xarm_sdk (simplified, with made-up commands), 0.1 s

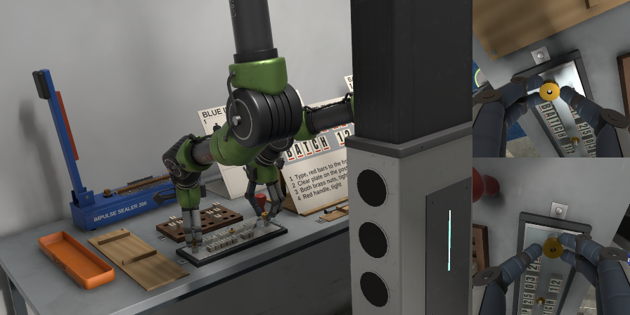R 406 -40 46, 0 0 -100, -96 -28 0, 20, tips 0 -20 146, 12 18 147, -12 18 147. L 404 182 47, 0 0 -100, 89 -46 0, 19, tips 0 18 146, 12 -18 147, -12 -17 147. Base. Camera -720 778 605, 80 -53 -28, -57 -82 -9
right.set_servo_cartesian([405.8, -39.7, 46.4, 180.0, 0.0, -73.6])
right.set_gripper_position(138)
right.move_thumb(0.0, -19.7, 145.7)
right.move_index(11.5, 17.9, 146.8)
right.move_middle(-11.5, 17.9, 146.8)
left.set_servo_cartesian([404.3, 182.2, 47.1, -179.8, 0.0, 62.6])
left.set_gripper_position(128)
left.move_thumb(0.0, 18.3, 145.5)
left.move_index(11.5, -18.2, 146.6)
left.move_middle(-11.5, -17.4, 146.6)
base.move(0.0, 0.0, 0.0)

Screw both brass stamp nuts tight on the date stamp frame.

right.set_servo_cartesian([404.8, -40.2, 46.2, 179.9, 0.0, -85.0])
right.set_gripper_position(84)
right.move_thumb(0.0, -16.0, 145.7)
right.move_index(11.5, 14.9, 146.8)
right.move_middle(-11.5, 14.9, 146.8)
left.set_servo_cartesian([403.2, 181.8, 46.3, -179.8, 0.0, 52.0])
left.set_gripper_position(90)
left.move_thumb(0.0, 16.3, 145.6)
left.move_index(11.5, -17.6, 146.7)
left.move_middle(-11.5, -13.6, 146.6)
base.move(0.1, 0.0, 0.0)
